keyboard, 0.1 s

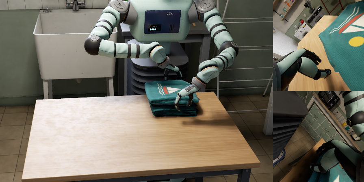R 194 867 1783, 0 100 0, 97 0 24, 34, tips 12 16 104, 18 63 105, 2 62 105. L 228 870 1539, 0 100 1, 96 -1 28, 35, tips 26 -16 104, 18 -63 105, 4 -63 105. Base. Camera 941, 1 46 89, 100 -2 0

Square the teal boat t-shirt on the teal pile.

R> a1 r8 w2 L> r7 s3
